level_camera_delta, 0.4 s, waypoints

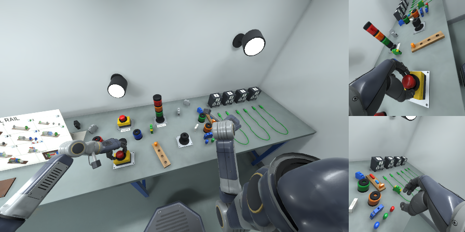R 271 505 394, 7 94 34, 78 -26 57, 28, tips 15 26 124, 24 68 125, 7 69 125, -10 40 66, -21 39 59. L -309 627 289, 0 100 -1, -66 -1 -75, 45, tips 15 -17 124, 23 -77 125, 6 -76 126, -10 -40 66, -22 -39 59. Base. Camera 1517, 0 73 68, 100 0 0

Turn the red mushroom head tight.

R500500500500500500499t500500500i500500499m500500500r500500500l500500500 L501500501500414500499t500500500i500500500m500500500r500500500l500500500 B500500500
